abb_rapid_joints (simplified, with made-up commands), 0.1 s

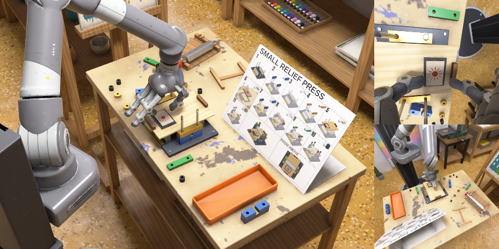R joints -40 43 -59 113 24 72 141, 515 -31 102, -14 6 -99, -91 38 16, 49, tips 0 -37 159, 30 123 158, 0 35 162, -30 116 165. Torso joints 778. Base. Camera -462 -835 1305, 57 41 -71, 58 -81 0
MoveAbsJ [-40.2,42.8,-58.5,112.5,23.7,71.8,141.5], v10, fine, tool0;
g_MoveTo 49.4;
Set_thumb [0.0,-37.2,159.1];
Set_index [30.3,122.7,158.3];
Set_middle [0.0,35.5,161.5];
Set_ring [-30.3,115.7,164.7];
Set_torso [778.1];
Set_base [0.0,0.0,0.0];

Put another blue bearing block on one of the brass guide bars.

MoveAbsJ [-41.1,41.3,-59.9,111.8,20.9,74.1,142.1], v200, fine, tool0;
g_MoveTo 49.6;
Set_thumb [0.0,-37.0,158.5];
Set_index [30.3,124.2,156.8];
Set_middle [0.0,35.2,161.1];
Set_ring [-30.3,120.3,160.9];
Set_base [-0.1,0.0,0.0];
